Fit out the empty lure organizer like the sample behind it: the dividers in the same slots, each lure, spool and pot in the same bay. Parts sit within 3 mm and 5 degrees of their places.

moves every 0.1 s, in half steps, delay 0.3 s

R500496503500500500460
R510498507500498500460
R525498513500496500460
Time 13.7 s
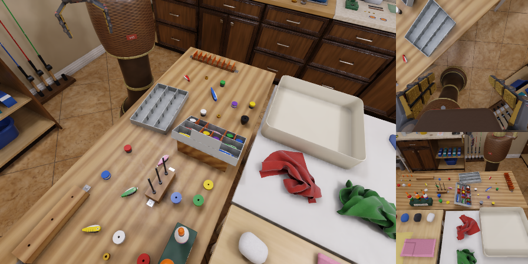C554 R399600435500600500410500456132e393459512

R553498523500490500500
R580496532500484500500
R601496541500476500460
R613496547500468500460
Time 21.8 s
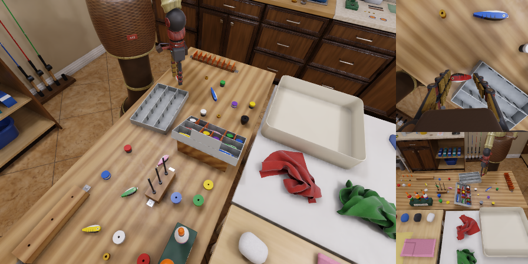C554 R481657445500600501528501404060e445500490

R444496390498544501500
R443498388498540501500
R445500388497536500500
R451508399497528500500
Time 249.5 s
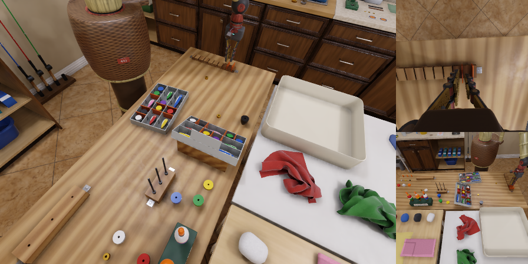C554 R554660502500600500590500457013e485510502

R496496501
hold
hold
R498504501
R498514501
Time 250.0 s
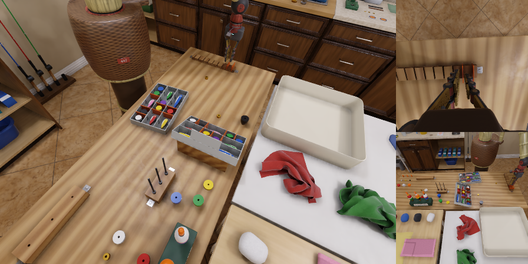C554 R553660502500600500590500457013e485510502

R497520500
R497518500
R497512500
R497508502
R497504502
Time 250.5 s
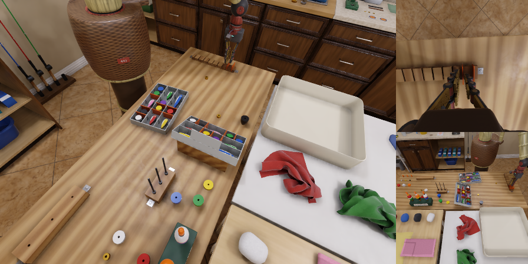C554 R553663502500600500590500457013e486512502

hold
R497496500
R497496500500498500487
hold
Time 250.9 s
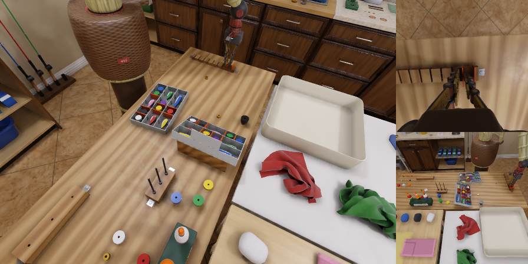C554 R553666502500600500590500457013e487514502

R498498501500500500500
hold
hold
hold
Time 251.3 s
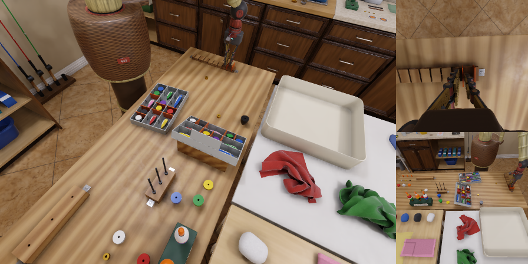C554 R553666502500600500590500457013e487515502

hold
hold
hold
hold
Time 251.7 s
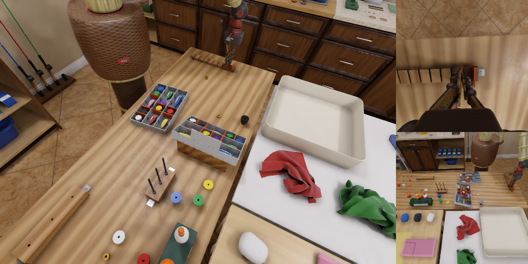C554 R554666502500600500590500457002e487515502

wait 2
R496480501
R494462499
R488446494500502500500
R479442486500506500500
R458450464500514500500
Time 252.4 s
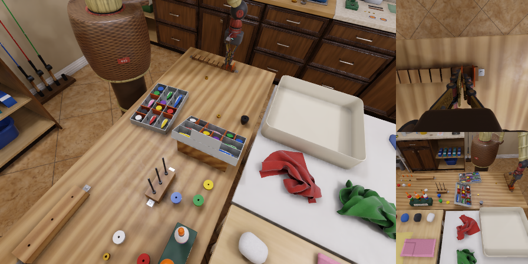C554 R554665502500600500590500457002e486514502

R438462444500522500500
R420478428500532500500
R414486422500538503500
R410494420500542503500
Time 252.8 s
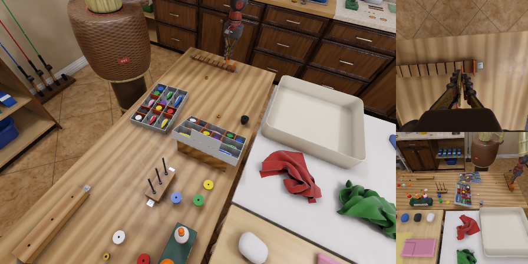C554 R549655498501600500588499453002e481505500

R412496424498544501500
R412496424498548501500
R413496425498550501500
R412498424498552501500
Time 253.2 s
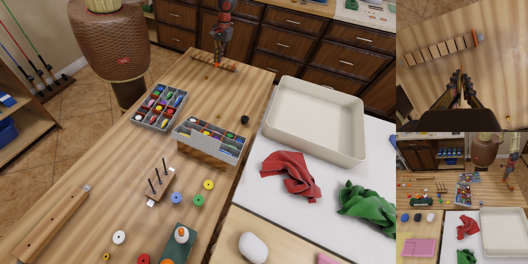C554 R535652485500600501576500435002e474496490

R415498424498552501500
R415496424498552501500
R415496424498552501500
R413496425498550501500
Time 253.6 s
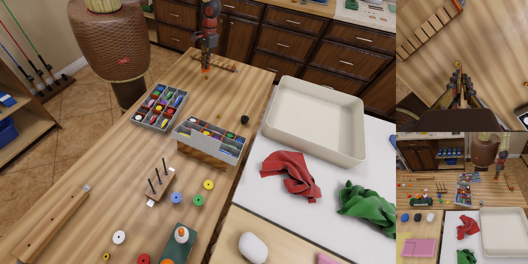C554 R516652467501600500546500411002e466492481

R412496424498548501500
R414496422498546501500
R410498420498544501500
R410500420498540501500
